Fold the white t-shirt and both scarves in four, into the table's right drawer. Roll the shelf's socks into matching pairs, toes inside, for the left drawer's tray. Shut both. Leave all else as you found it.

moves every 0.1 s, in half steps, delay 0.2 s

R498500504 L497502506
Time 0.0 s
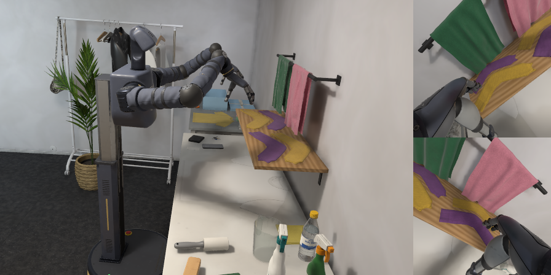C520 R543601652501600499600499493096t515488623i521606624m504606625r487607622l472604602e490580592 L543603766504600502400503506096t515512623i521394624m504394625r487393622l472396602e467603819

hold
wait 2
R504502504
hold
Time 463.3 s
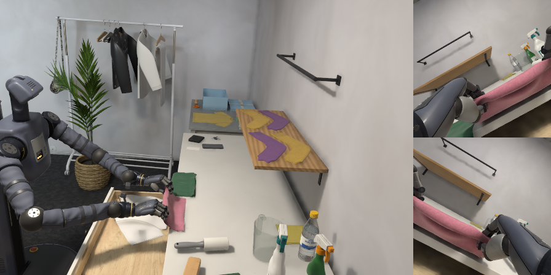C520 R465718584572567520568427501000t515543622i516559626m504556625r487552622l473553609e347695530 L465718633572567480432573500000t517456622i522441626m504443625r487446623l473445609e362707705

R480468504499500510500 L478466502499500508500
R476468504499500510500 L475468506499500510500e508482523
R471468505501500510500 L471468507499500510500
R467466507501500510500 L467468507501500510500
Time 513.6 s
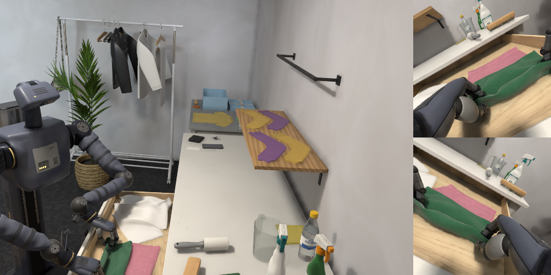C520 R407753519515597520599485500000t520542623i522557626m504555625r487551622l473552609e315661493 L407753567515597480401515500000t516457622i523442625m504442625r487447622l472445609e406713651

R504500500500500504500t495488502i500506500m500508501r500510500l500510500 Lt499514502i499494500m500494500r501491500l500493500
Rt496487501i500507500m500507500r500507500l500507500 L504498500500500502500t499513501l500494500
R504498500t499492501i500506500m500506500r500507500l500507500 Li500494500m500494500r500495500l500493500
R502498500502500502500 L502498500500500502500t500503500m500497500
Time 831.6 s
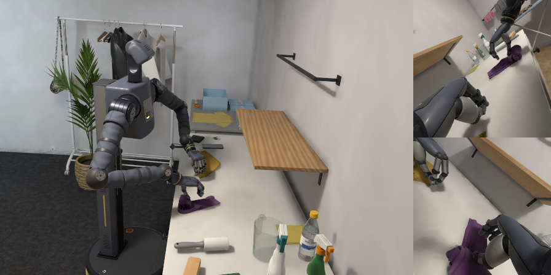C520 R497718631531594513586467538039t515519624i521574625m504574625r487574622l473576609e397668575 L500720694521592467450539577000t511458622i521452625m503449626r487449622l473447609e467659809

R488482501508496483500t500498500i500503500m500503500r500503500l500503500
R478484498508496485500t500498500i500502500
R469484493508496485500t500497500i500503500m500503500r500503500l500502500
R465486491508496485500l500502500
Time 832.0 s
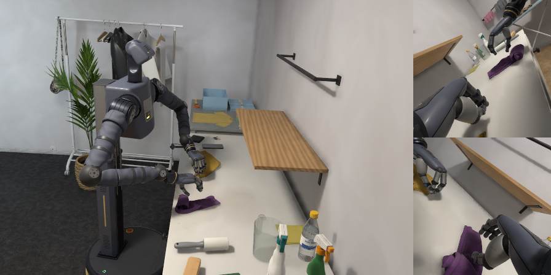C520 R494712631541589520580454538044t515518624i521576625m504577625r487577622l473579609e390664574 L500720694521592467450539577000t511458622i521452625m503449626r487449622l473447609e467659809

R463488490508496485500t500497500i500503500m500502500r500502500l500503500
R463494490508496485500i500502500l500502500
R465500491508496485500t500497500i500502500m500502500r500502500l500502500
R467508491508496485500t500498500
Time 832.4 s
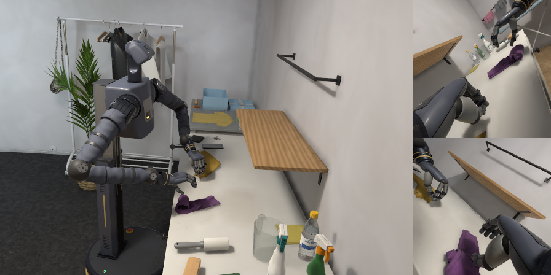C520 R486709628551582526573443537049t515515624i521579625m504579625r487579622l472582609e379658575 L500720694521592467450539577000t511458622i521452625m503449626r487449622l473447609e467659809

R471512491508498485500t500498500i500502500m500502500r500502500l500502500
R471518491509500487500
R471524493509498487500t500498500i500502500m500502500r500502500l500502500
R471530493508498485500
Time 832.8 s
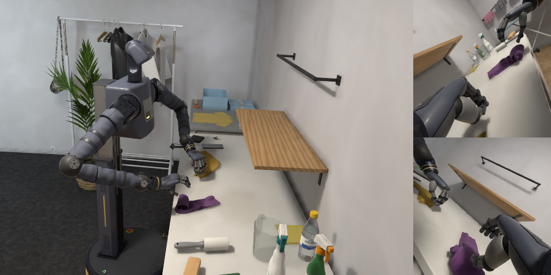C520 R480710625559574532565433535053t515513624i521581625m504581625r487581622l472584609e371656578 L500720694521592467450539577000t511458622i521452625m503449626r487449622l473447609e467659809

R473532493507498487500
R482522496505500492500
hold
hold
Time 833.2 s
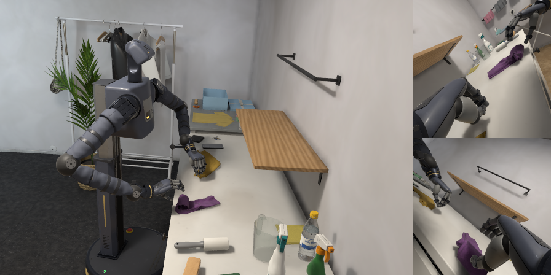C520 R474715623566566536558425532056t515511624i521582625m504582625r487583622l472585609e368657581 L500720694521592467450539577000t511458622i521452625m503449626r487449622l473447609e467659809

hold
hold
R502502504
hold
hold
